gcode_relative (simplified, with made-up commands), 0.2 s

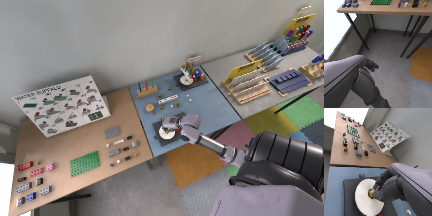R 350 -310 70, 5 1 -100, 97 26 6, 3, tips 15 39 124, 21 57 126, 5 56 126, -11 40 66, -27 37 60. L 77 288 52, -41 -34 -84, -86 -17 49, 96, tips 15 12 123, 26 -105 124, 5 -106 125, -16 -106 122, -40 -102 103. Base. Head -53 60. Camera 200 -53 856, 30 -40 -87, -80 -60 0

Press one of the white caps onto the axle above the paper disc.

T1 G91 G1 X0.1 Y0.1 Z-5.5 A0.0 B0.0 C0.0 S0.4
T1 M100 (thumb) 0.1 3.4 0.0
T1 M100 (index) -0.3 -3.6 0.2
T1 M100 (middle) 0.0 -4.2 0.1
